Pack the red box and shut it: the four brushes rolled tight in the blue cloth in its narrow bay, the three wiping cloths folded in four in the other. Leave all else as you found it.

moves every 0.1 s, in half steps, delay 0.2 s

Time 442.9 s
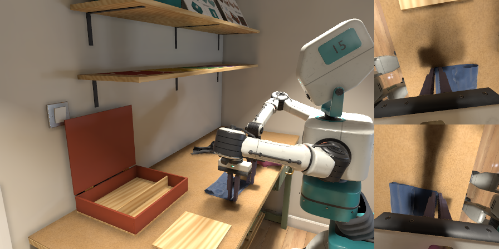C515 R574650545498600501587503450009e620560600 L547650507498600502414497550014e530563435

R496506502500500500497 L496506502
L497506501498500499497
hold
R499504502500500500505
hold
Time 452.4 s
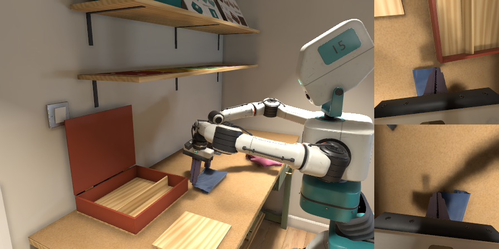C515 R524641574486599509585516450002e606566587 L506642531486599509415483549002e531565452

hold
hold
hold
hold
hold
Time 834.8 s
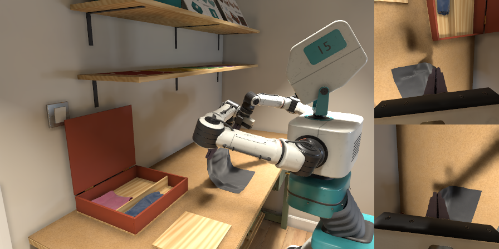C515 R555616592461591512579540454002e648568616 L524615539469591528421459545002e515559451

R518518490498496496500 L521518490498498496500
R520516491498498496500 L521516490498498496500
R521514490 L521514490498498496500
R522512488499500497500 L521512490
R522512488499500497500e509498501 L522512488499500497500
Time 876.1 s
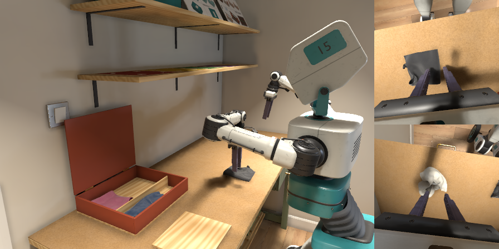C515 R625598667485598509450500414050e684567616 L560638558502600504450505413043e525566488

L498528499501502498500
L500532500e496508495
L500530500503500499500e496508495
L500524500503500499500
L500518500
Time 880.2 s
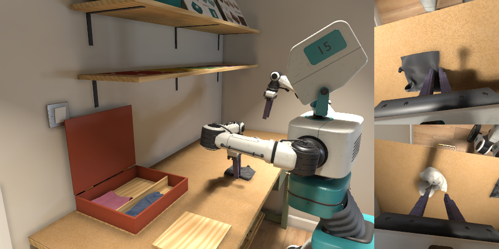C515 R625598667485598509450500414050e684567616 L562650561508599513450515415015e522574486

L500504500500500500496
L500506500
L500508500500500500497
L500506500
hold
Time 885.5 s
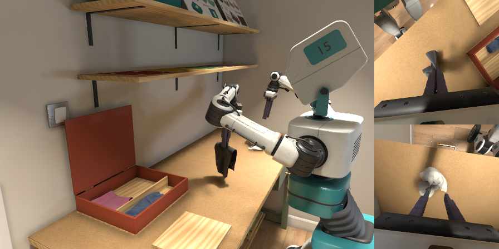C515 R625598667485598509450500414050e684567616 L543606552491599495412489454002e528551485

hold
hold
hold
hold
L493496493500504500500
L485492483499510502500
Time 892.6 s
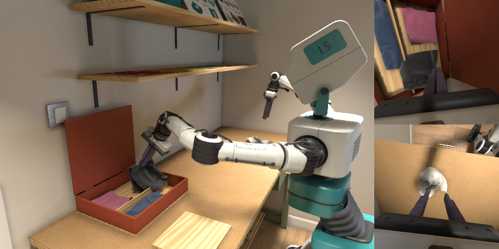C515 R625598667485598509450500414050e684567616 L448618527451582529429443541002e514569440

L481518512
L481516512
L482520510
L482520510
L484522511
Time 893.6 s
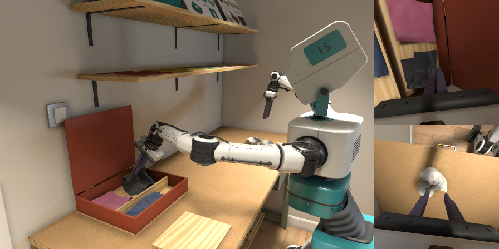C515 R625598667485598509450500414050e684567616 L439630533451582529429443541002e513573450

L486524508
L489520507
L492514505
hold
hold
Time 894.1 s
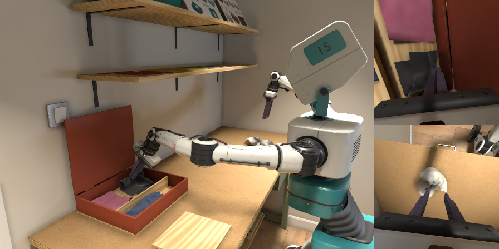C515 R625598667485598509450500414050e684567616 L435636535451582529429443541002e513577454

L500500500
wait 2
L504490498
L509478494
L515464491
L518456490
L519452488
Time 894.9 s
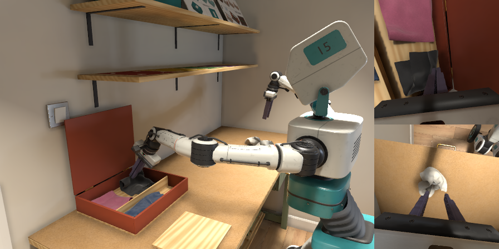C515 R625598667485598509450500414050e684567616 L436635534450582529429443541002e513576454

L518450490501500498500e503472481
L521452490
L522452488
L523454486
L523454486
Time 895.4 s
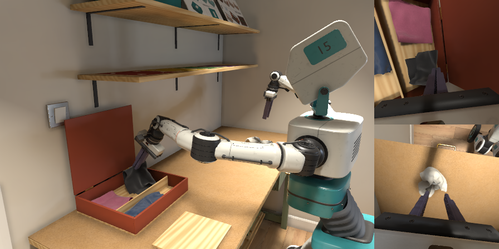C515 R624598667485598509450500414050e684567616 L441622531451582529429443541002e513570447

L525456487
L526456486
L526456486
L523454486
L526456486e507476485
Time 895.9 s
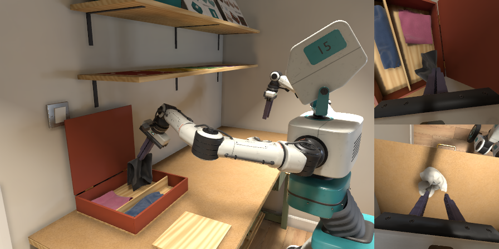C515 R625598667485598509450500414050e684567616 L448609528451582529429443541002e514566441

L530460483498500499500
L533462481
L534466479498500496500
L534466479
L536466480498500496500
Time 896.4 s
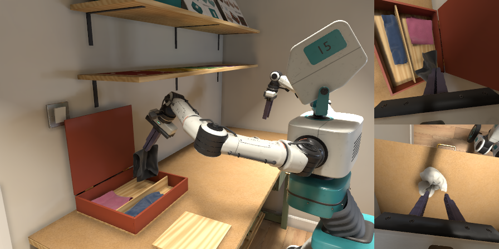C515 R625598667485598509450500414050e684567616 L455598523451582529429443541002e516561436

L536468480498498496500
L538472484498498496500
L545482493497492493500
L551494502496486491500
L554500508495484490500
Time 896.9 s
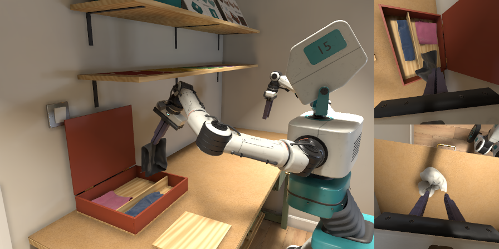C515 R625598667485598509450500414050e684567616 L465589518453584527427446541002e518558432

L554500508496486488500e503480521
L554500508498486489500e504478519
L555500507498484489500
L554502508495484490500
L554502508495484490500
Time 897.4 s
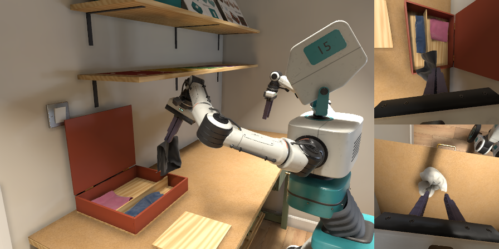C515 R625598667485598509450500414050e684567616 L480588519458589519417454532002e519553436

L554500508498484489500
L555498507498484489500
L555500507496486488500
L554500508496486488500
L554500508498484489500e508482524
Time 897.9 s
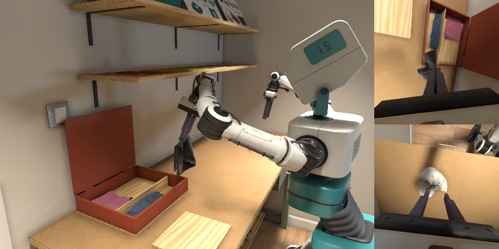C515 R625598667485598509450500414050e684567616 L495588521464593510409463520002e519549443

L554500508498484489500e513474520
L551502516499482490500e516472524
L546506524500480493500e513478532
L545508531500480493500e510486537
L543508532503480492500e509490539
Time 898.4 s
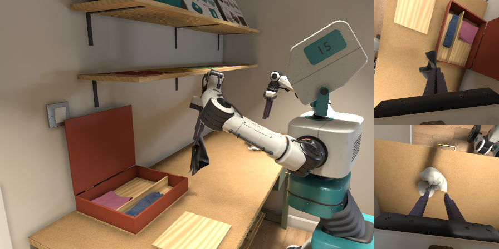C515 R625598667485598509450500414050e684567616 L509588524473596502404473506002e522544450

L543508532503480492500
L543508532502480494500
L543508532502480494500
L542508534504480493500
L542508534503478492500
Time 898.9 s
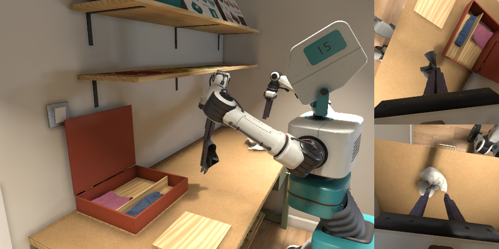C515 R625598667485598509450500414050e684567616 L522590532479598498403479487002e525541461

L543508532502478494500
L543508532502480494500e516490534
L541508533503480495500
L542506534504480493500
L543508532503480492500
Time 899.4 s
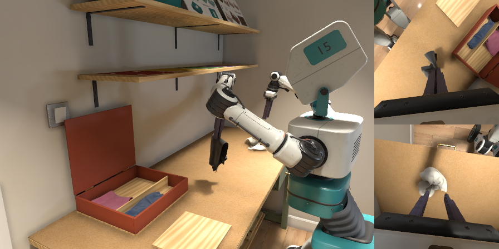C515 R625598667485598509450500414050e684567616 L533593541485599496407485468002e529539471

L543508532503478492500
L542508534502478494500
L542508534502480494500
L542508534503480495500
L539512536504480493500e520498529
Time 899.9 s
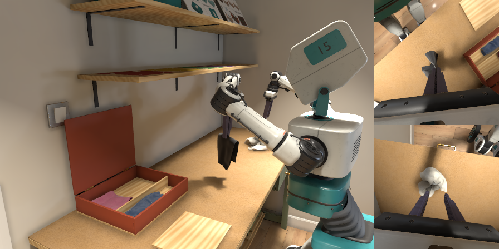C515 R625598667485598509450500414050e684567616 L545595550492600496414491449002e533539481

L535514539506480494500
L534514540506480494500
L536514540505480496500
L535514541505480496500
L535514541505480496500
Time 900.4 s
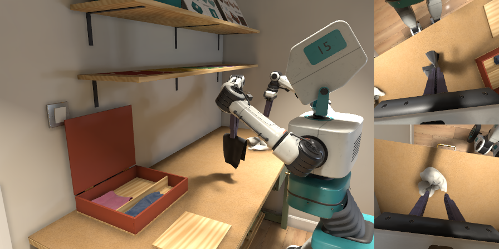C515 R625598667485598509450500414050e684567616 L556598560498600498425497434002e538540489

L534514540506480494500
L534514540508480495500
L534514540507480497500
L535512539505480496500
L528510534505484496500
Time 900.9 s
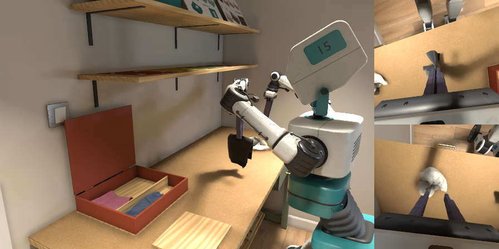C515 R625598667485598509450500414050e684567616 L565602571502600503439503421002e543542498

L518508523504490498500
L510504511503494499500
hold
hold
hold
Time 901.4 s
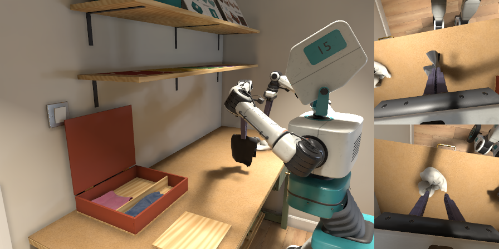C515 R625598667485598509450500414050e684567616 L572604579503600506450507414002e548544503

hold
L500500500
hold
hold
hold
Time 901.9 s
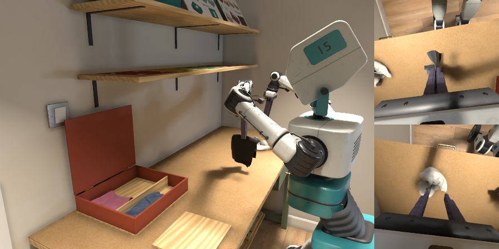C515 R625598667485598509450500414050e684567616 L572604579503600507450507414002e548544503

hold
hold
hold
hold
L498506496
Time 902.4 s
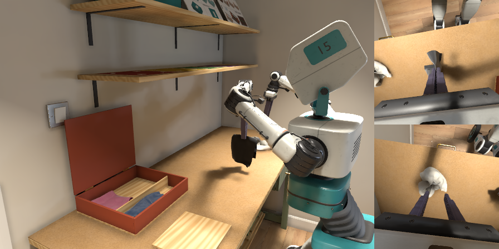C515 R625598667485598509450500414050e684567616 L572604579503600506450507414002e548544503

L495512492
L493518489501500498500
L491522487
L490526486501500498500
L491526485501500498500
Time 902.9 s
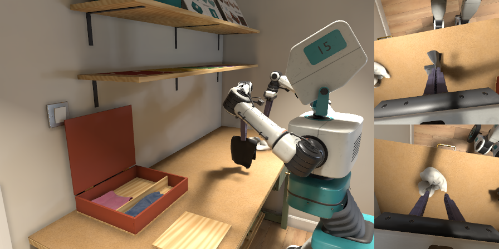C515 R625598667485598509450500414050e684567616 L571607577504600507450508414002e545545501

L492526486
L491524485501500498500
L491524485
L490524482
L490524482e486502484
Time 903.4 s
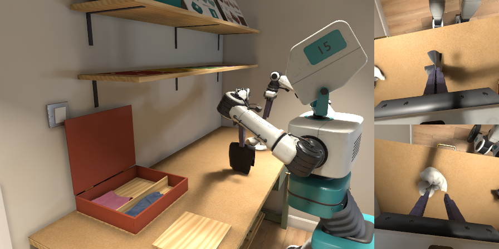C515 R625598667485598509450500414050e684567616 L569614573505600508450509414002e539547497

L490524482
L490522482
L488522481497500501500
L488524481
L490524482499500502500
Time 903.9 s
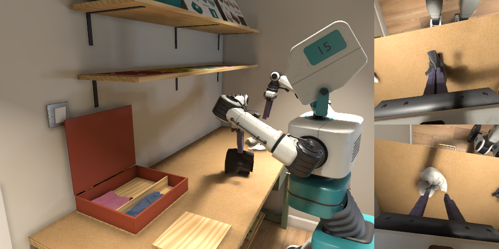C515 R625598667485598509450500414050e684567616 L566620569505600508450510414002e535549493

L490522482499500502500
L488522481497500501500
L488524481497500501500
L489524484
L490522482496500502500
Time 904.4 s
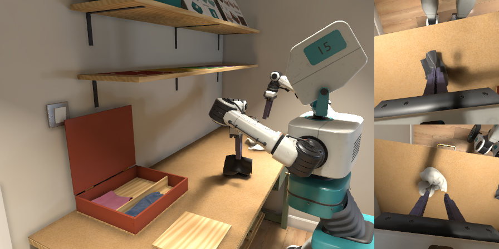C515 R625598667485598509450500414050e684567616 L563627563504600506450508414002e531551490

L488522481
L488522481496500502500
L487522480e494500491
L490524479496500502500
L490522479496500502500
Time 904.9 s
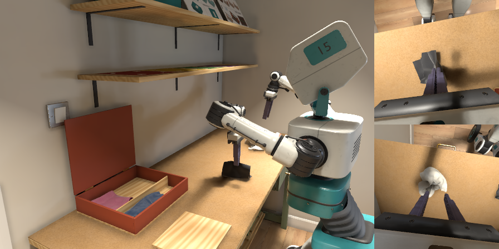C515 R625598667485598509450500414050e684567616 L560633558503600504450505414002e529553488

L488524481496500502500
L488522481496500502500
L488522481
L488524481
L490524482
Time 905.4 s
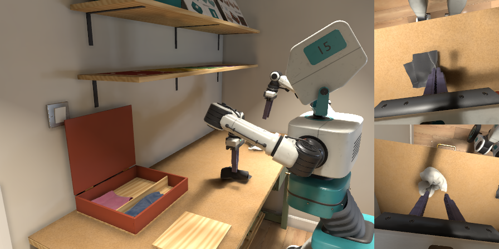C515 R625598667485598509450500414050e684567616 L557639553501600500449501414002e527555486

L491522485
L492518486
L493514489
L496508495
hold
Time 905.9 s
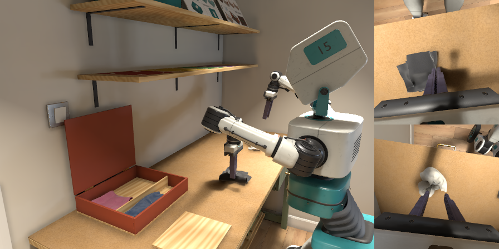C515 R625598667485598509450500414050e684567616 L554645548501600500449500414002e524557482

L500500500
hold
L500500500500500500510
L500500500500500500505
L500500500500500500507
L499500497
L498498496500498500512
L498498496
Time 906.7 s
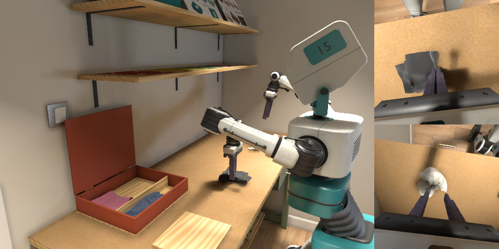C515 R625598667485598509450500414050e684567616 L554646548501600500449500414002e524558482

L499500497499500502505
L499500497
L498498496
hold
hold
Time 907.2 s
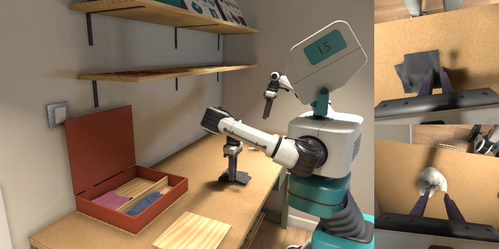C515 R625598667485598509450500414050e684567616 L553646547500600500450500413019e524557481

hold
L501492498500500500503
L499484497500500500507
L499472497e502482489
L502466497501500498511e503478488
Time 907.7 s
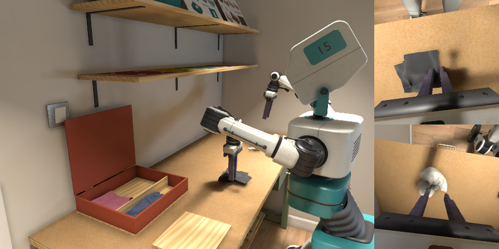C515 R625598667485598509450500414050e684567616 L553645546500600500450500413019e523557481

L506466499
L511474502
L521484508
L531494515500500500504
L534498517
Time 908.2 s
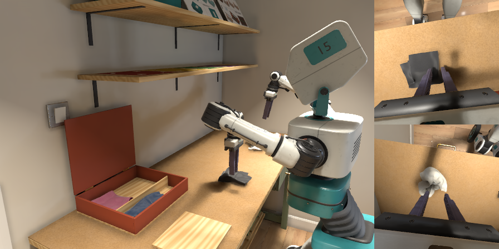C515 R624598667485598509450500414050e684567616 L555637546501600500450500413030e524552479

L534498517
L534498517
L534498517500500500505
L534498517
L534498517
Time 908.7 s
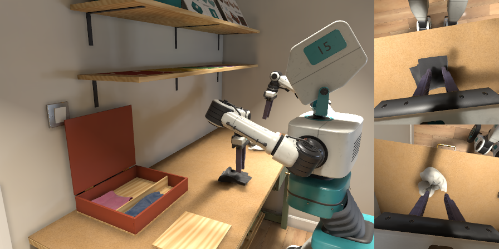C515 R625598667485598509450500414050e684567616 L564636550500600500450500413040e528552485

L534504517e520494525
L533512516
L529516514
L527520513
L523516512
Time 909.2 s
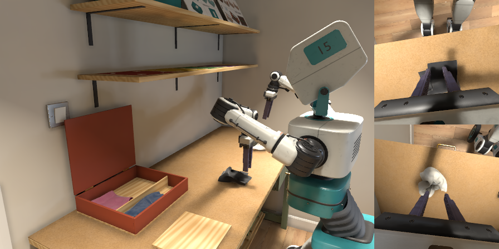C515 R625598667485598509450500414050e684567616 L573637555500600500450500413039e533551493

L518510509
L508506505
hold
hold
hold
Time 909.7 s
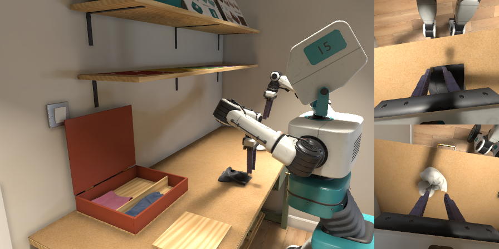C515 R625598667485598509450500414050e684567616 L578641557500600500450500413039e536553498

hold
L500504500
L500510500500500500497
L500518500
L502522501
L501524503
L501522503
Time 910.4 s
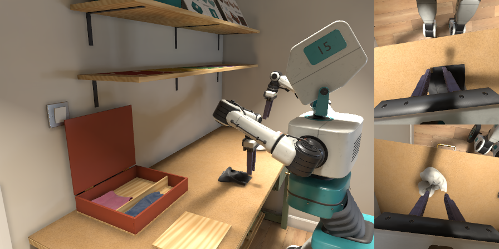C515 R625598667485598509450500414050e684567616 L578643557500600500450500413037e536554498

L502518501
L502514501
hold
hold
hold
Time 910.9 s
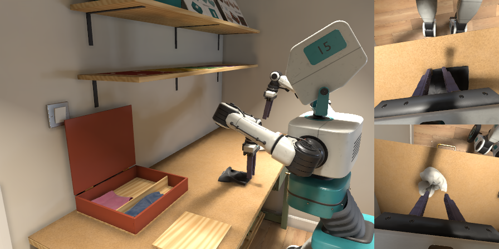C515 R625598667485598509450500414050e684567616 L578648558500600500450500413036e536557500

L500502500
L500504500
L500506500
L500506500
L500506500
L500506500
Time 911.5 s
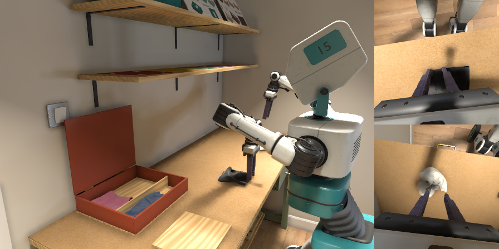C515 R625598667485598509450500414050e684567616 L578649558500600500450500413036e536557500

L500506500
L500506500
hold
L500506500
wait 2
L500506500500502500496
L499506497
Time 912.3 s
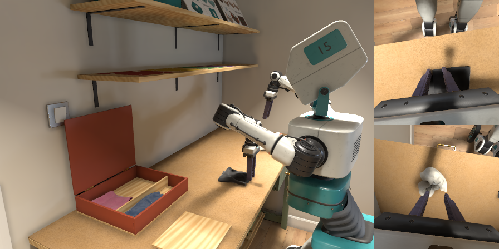C515 R625598667485598509450500414050e684567616 L578650558500600500450500413037e536558500

L498506496501500498496
L497506493
L497506493501500498496
L497506493
L496506495500500500496
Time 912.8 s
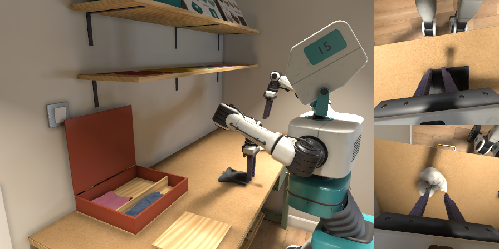C515 R625598667485598509450500414050e684567616 L578650557500600500450500414029e536558500

L495506492
L495506492498500499496
L495506492
L496506495500500500496
L495506492
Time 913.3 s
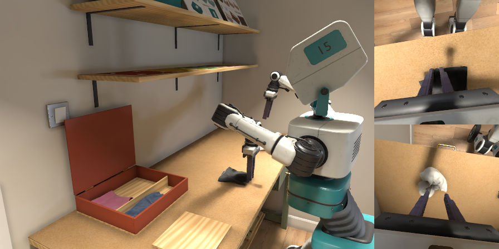C515 R625598667485598509450500414050e684567616 L577650556500600500449500414020e535557498

L495506492500500500496
L495506492
L496506495498500499497
hold
L498506496498498499497
